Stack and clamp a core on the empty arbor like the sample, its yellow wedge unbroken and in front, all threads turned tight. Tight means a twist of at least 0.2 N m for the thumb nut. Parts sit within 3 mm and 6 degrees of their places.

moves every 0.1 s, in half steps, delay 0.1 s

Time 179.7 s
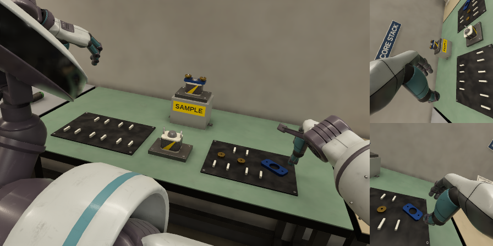C526 R595604444499590543548463579064t521516653i534599654m509600655e603571285 L415563494492582556409516463068t522486654i530398655m506398655e294558421

R493508511497502502500
R493508511
R490506510498500501500
R490506510497500500500
R492506509
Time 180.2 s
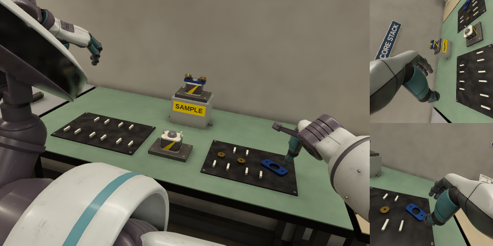C526 R593606447498591542549465579064t521516653i534599654m509600655e604568289 L415563494492582556409516463068t522486654i530398655m506398655e294558421

R493506511497500500500
R492504512497500500500
R490502510497500500500
R492502509497500500500
R492502509497500500500
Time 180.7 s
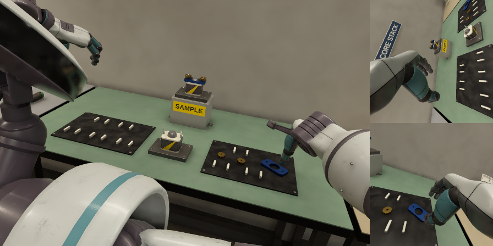C526 R591608450498592539550467580064t521516653i534599654m509600655e604564293 L415563494492582556409516463068t522486654i530398655m506398655e294558421

R492502509
R493502508497500500500
R493500508
R495498509498502497500
R495500507498502497500
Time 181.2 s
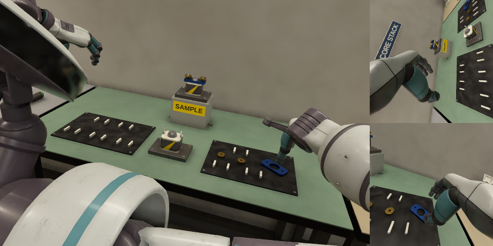C526 R589608452499593537550468581064t521516653i534599654m509600655e604561297 L415563494492582556409516463068t522486654i530398655m506398655e294558421

R495500507
R497500505497500500500
R497498505496500498500
R497498505
R498498504498500497500
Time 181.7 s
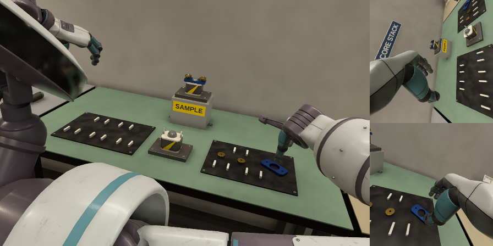C526 R588608453501594535550470581064t521516653i534599654m509600655e604558300 L415563494492582556409516463068t522486654i530398655m506398655e294558421

R500498503
R498498504499502498500
R498498504499502498500
hold
R500498503499500498500
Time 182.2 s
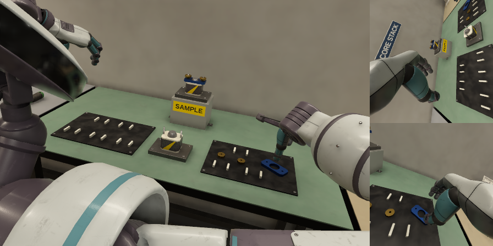C526 R588608454503594533550470581064t521516653i534599654m509600655e604556302 L415563494492582556409516463068t522486654i530398655m506398655e294558421

R501498502498500497500
R501498502
R501498502499502498500
hold
hold
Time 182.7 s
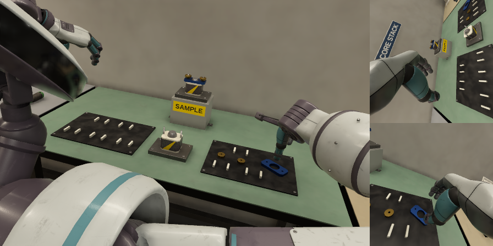C526 R588607455504595532550470581064t521516653i534599654m509600655e604555304 L415563494492582556409516463068t522486654i530398655m506398655e294558421

R500500503499500498500
hold
R500498500
hold
hold
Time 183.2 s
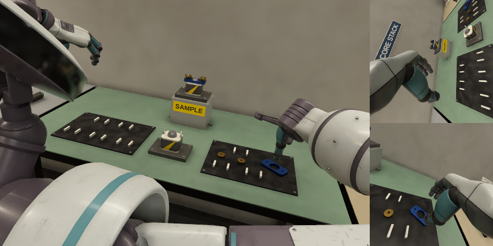C526 R588607455505595531550470581064t521516653i534599654m509600655e604554304 L415563494492582556409516463068t522486654i530398655m506398655e294558421

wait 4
R503500500
R506500498
R506500495
hold
hold
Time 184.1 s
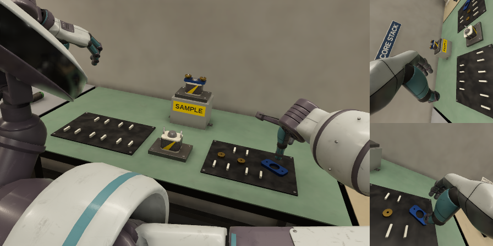C526 R589607454505595531550470581064t521516653i534599654m509600655e604555304 L415563494492582556409516463068t522486654i530398655m506398655e294558421

hold
R497504490503500498500
R493506475507498499500
R489510457513496500500
R487510444517494499500
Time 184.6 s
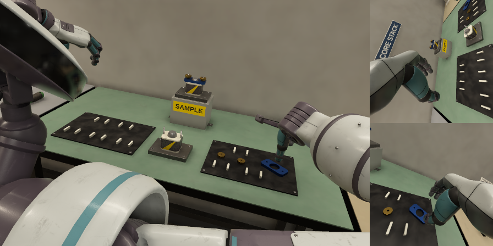C526 R588607452506594534549468581064t521516653i534599654m509600655e604558300 L415563494492582556409516463068t522486654i530398655m506398655e294558421

R484514438519494498500
R484514441517494499500
R486512453514494499500
R490508467510496500500
R495504484
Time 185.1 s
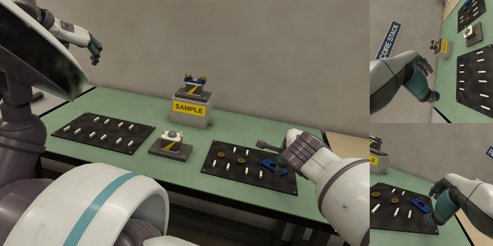C526 R585610438505588548545455578064t521516653i534599654m509600655e602578280 L415562494492582556409516463068t522486654i530398655m506398655e294558421

hold
hold
hold
hold
hold
R498500501
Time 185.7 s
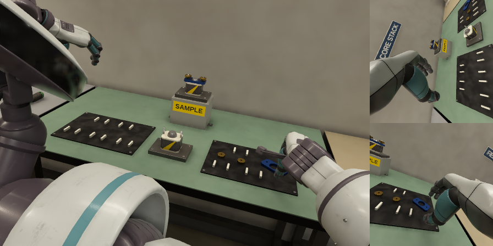C526 R584610436504587549544454577064t521516653i534599654m509600655e601581277 L415563494492582556409516463068t522486654i530398655m506398655e294558421

R495500504
R495500504
R497500502
hold
hold
hold
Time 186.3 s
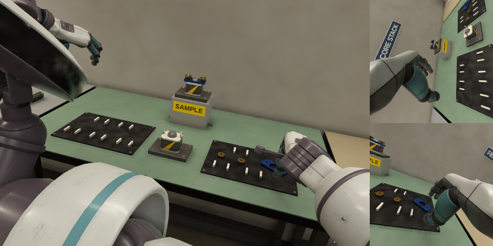C526 R583610437504587549544454577064t521516653i534599654m509600655e601580278 L415563494492582556409516463068t522486654i530398655m506398655e294558421

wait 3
Re497510500
hold
R498500501e497514500
Re500512500
hold
